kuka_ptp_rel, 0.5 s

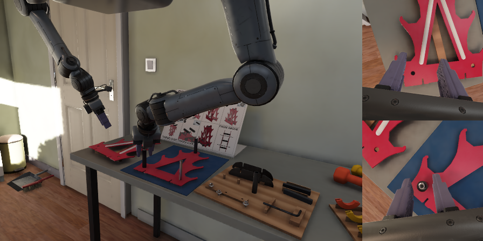R joints 14 21 -94 96 14 -52 -146, 210 82 71, 32 39 -86, 77 -64 0, 34. L joints 47 79 -121 116 8 -25 -113, 255 354 127, 38 -18 -91, -43 -90 0, 52. Torso joints 651. Base. Camera -415 -477 400, 82 52 -24, 54 -84 4

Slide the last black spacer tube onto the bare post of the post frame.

R: PTP_REL {A1 0.92, A2 9.95, A3 -2.99, A4 14.45, A5 7.39, A6 -4.82, A7 -2.50}
